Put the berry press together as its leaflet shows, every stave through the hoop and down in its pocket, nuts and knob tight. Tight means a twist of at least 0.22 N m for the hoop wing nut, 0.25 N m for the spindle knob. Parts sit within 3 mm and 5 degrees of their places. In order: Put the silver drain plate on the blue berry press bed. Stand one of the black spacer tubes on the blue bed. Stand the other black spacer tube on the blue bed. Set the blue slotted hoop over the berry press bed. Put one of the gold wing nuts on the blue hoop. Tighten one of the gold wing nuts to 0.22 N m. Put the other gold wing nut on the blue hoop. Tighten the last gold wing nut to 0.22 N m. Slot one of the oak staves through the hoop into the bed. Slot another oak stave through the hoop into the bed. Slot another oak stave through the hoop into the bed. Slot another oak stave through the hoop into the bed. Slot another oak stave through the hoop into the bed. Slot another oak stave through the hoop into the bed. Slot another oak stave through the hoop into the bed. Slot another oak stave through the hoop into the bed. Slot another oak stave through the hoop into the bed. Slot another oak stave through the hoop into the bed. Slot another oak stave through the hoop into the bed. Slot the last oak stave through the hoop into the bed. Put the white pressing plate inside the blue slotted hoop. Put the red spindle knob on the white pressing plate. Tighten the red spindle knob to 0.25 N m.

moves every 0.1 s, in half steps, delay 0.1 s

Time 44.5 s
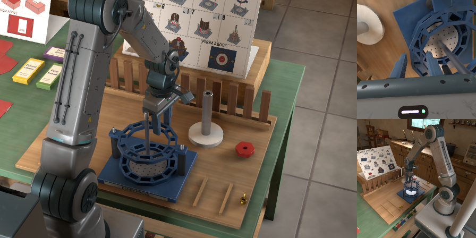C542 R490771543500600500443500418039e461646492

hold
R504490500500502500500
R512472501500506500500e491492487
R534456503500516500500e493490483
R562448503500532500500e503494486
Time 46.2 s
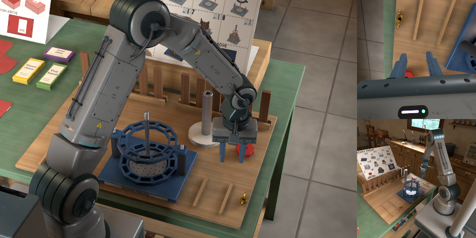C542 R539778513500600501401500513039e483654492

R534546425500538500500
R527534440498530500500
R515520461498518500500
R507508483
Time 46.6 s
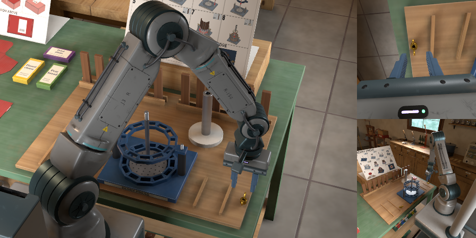C542 R545786500500600500406500534039e491658490

R500502496500502498500
hold
R498500500500500500500
R500510500
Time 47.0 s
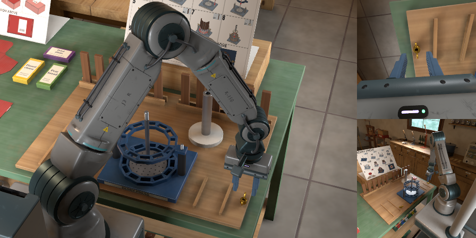C542 R545786499501600500406501535039e491658490

R500530500500498500500
R498544502
R498548502
R500538500
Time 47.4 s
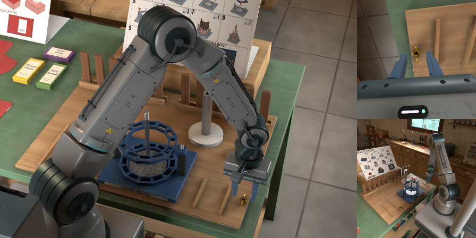C542 R544794500501600500406501534039e495662491

R500522500e511514509
Re501506506
hold
hold
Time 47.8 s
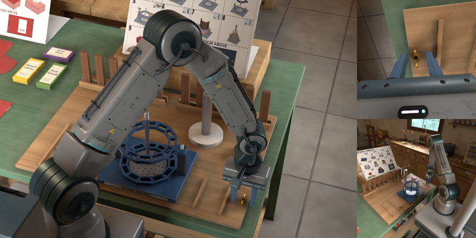C542 R544797500501600500406501534039e497664493

R502500498500500500470
hold
R500500500
hold
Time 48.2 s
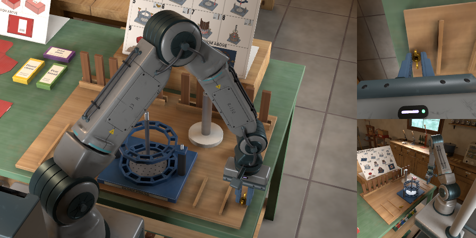C542 R545797499501600500406501534017e497664492

R498488502
R498468502500498500500
R487446507500494500500
R469430515500490500500
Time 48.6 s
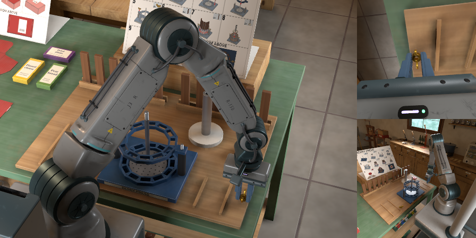C542 R544791500501600500405500533017e493660491

R450424526500488500500
R435428533500488500500
R429434536500486502500
R425440538500488502500
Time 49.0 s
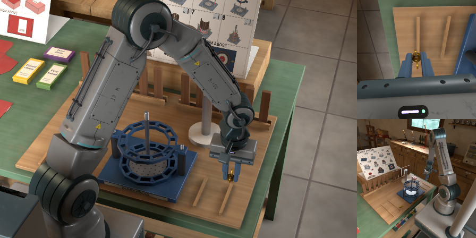C542 R534778505501600501403501526017e482652489

R422444542500488500500
R418446541500488500500
R418448541500488500500
R420454539500488502500
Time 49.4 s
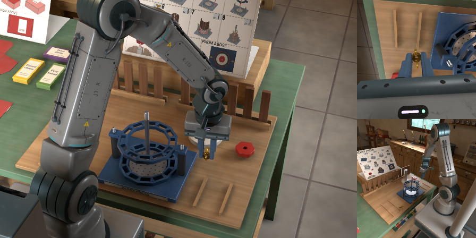C542 R515765515501600501401501516017e464642483

R431468536500488502500
R447484530500488502500
R466496517
R485500507500496500500
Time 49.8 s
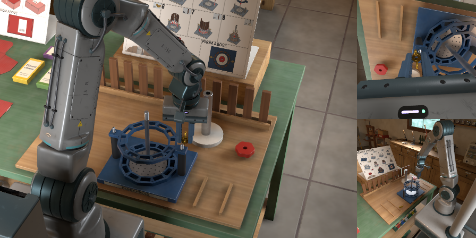C542 R504761520500600501400500509017e458639480

R496500502
R500500500500500500500
hold
R502504500
R502512498
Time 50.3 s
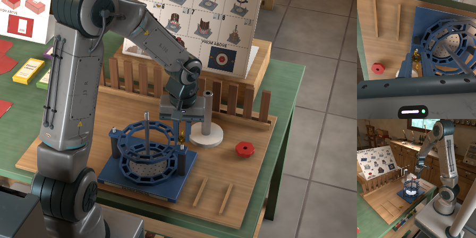C542 R503761521500600501400500508017e457639480

R500518498
R500516500
R500516502e498506518
R500520502e500508520
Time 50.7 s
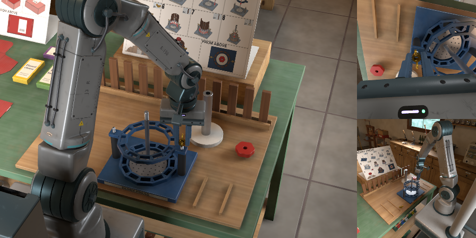C542 R503764521500600501400500508017e458640482

R498520500
hold
hold
hold
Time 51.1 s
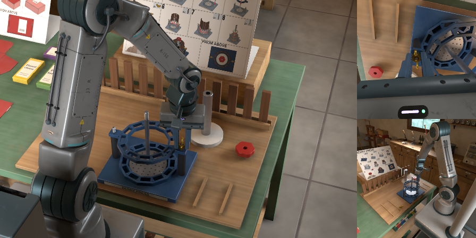C542 R503767521500600501400500508017e458641485

R500500498500500500523
hold
hold
hold
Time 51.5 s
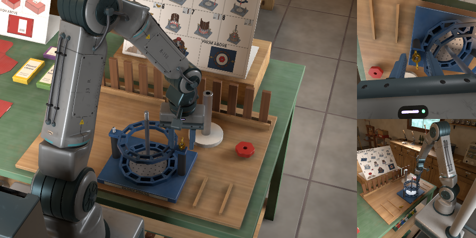C542 R503767521500600501400500508040e458641485

R507496513
R517488532
R533486535
R551490518
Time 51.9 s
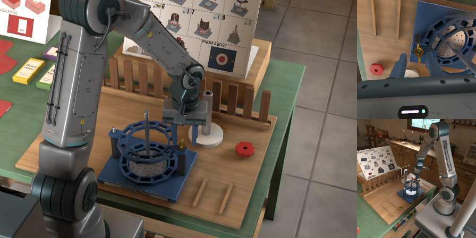C542 R506765525500600501400500508040e459642486

R551496490
R539498465
R514498451
R495498445
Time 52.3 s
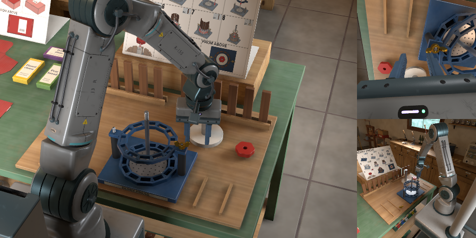C542 R514764521500600501400500508040e463643486

R476500456
R456500478
R453500508
R463500533
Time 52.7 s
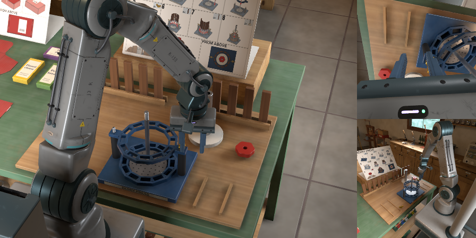C542 R508764515501600501400501509039e461640481

R486500549
R503502556
R524500546
R544500520
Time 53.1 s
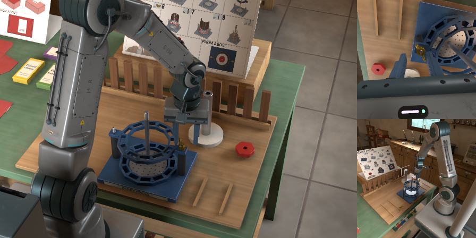C542 R507765525500600500400500508040e460642486

R547500490
R535500467
R514500453
R495500445
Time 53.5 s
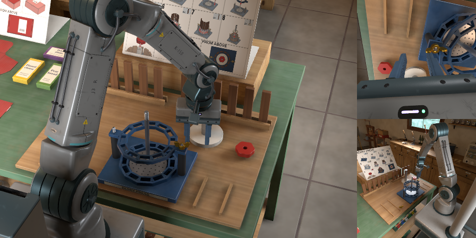C542 R514765521500600501400500508040e463643485

R476500456
R456500478
R453500508
R465500531
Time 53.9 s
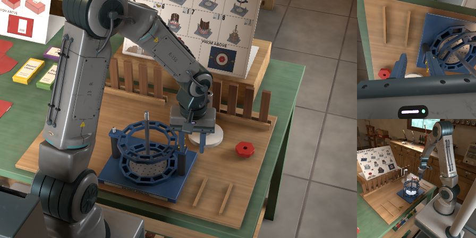C542 R507765516501600501400501509039e460640481

R486500549
R503502556
R524500546
R544500522
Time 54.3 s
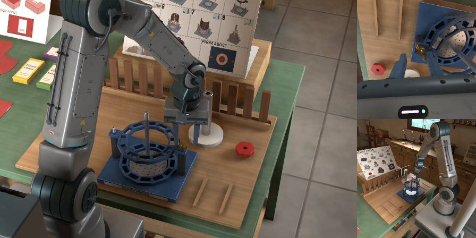C542 R507765525500600500400500508040e460642486

R547500490
R535500467
R514500451
R497500446
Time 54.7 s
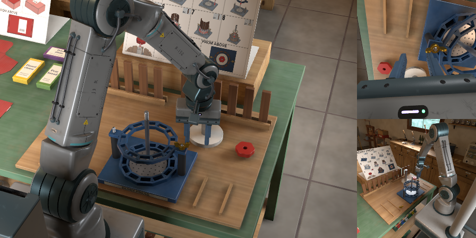C542 R514765522500600501400500508040e464643486

R476500456
R456500478
R451500508e472492498
R463500533
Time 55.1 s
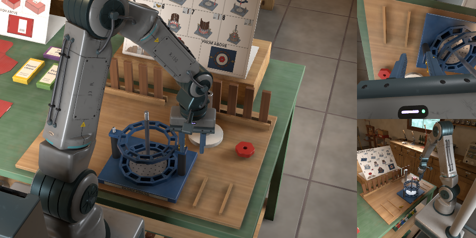C542 R507765516501600501400501509039e460640481

R486500549
R505502555
R526500544
R544500522
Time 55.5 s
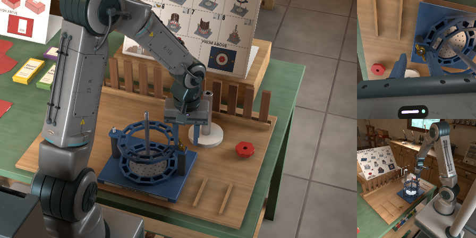C542 R506765524500600500400500508040e459642485

R547500492
R535500467
R514500451
R497500446
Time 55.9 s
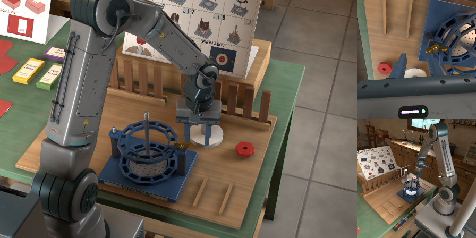C542 R514765521500600501400500508040e464643486

R478500456
R456500476
R451500506
R465500531
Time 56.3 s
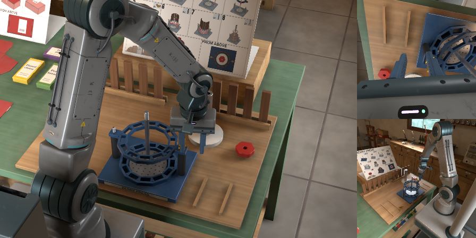C542 R508765515501600501400501508039e461640482

R481504539
R484512525
R485514511
R492512501
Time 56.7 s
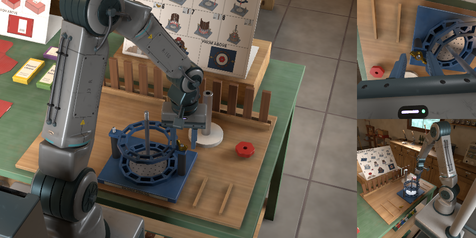C542 R504767521500600500400500508040e459641484

hold
hold
hold
R500500498500500500469
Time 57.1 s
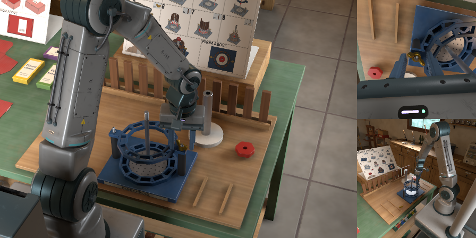C542 R503768521500600501400500508040e460642485

hold
hold
hold
R500500500500524500500
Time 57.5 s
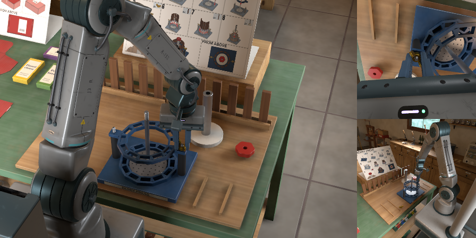C542 R503768521500600501400500508016e460642485

R500500500500566500500
R500500500500598500500
R500500500500610500500e474508526
R500500500500612500500
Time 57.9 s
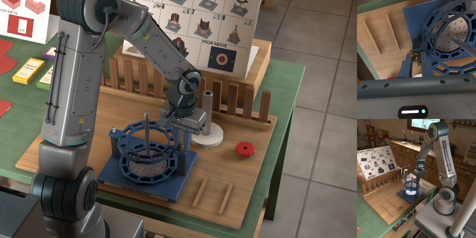C542 R503768521500600501421500562016e456642488

R500500500500614500500
R500500500500598500500
R500500500500572500500
R500500500500544500500
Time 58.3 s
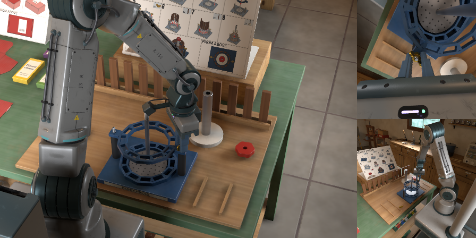C542 R503768521500600500470500596017e452643491

R500500500500522500500
hold
hold
R500500500500506500523
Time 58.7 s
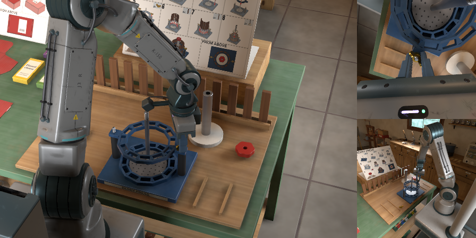C542 R503768521500600500482500598017e451644492

hold
hold
hold
R500498500500500500500
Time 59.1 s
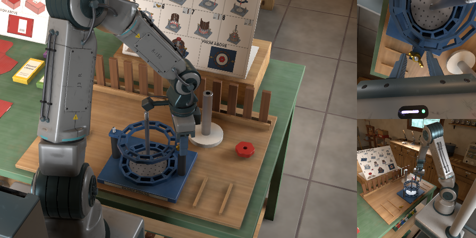C542 R503768521500600500484500599040e451644493

R498480498500496500500
R491462493500490500500
R466456477500468500500
R437464461500442500500
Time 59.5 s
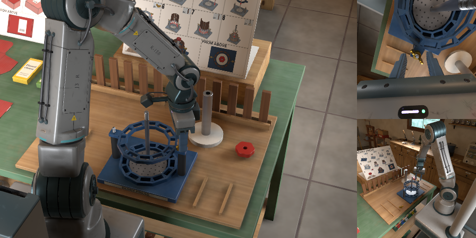C542 R502763520501600501479500598040e450642489

R419474457500424502500
R413480461500420502500
R410488472498418502500
R407496480498418502500
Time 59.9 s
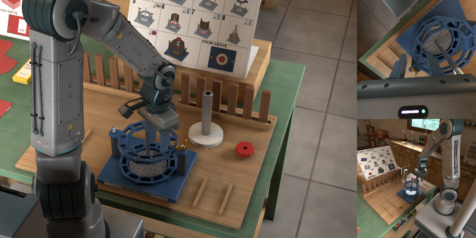C542 R486758512500600501433499574040e446635470

R406510492498418504500
R405520504496420504500
R404532518496420504500
R403540528496418502500
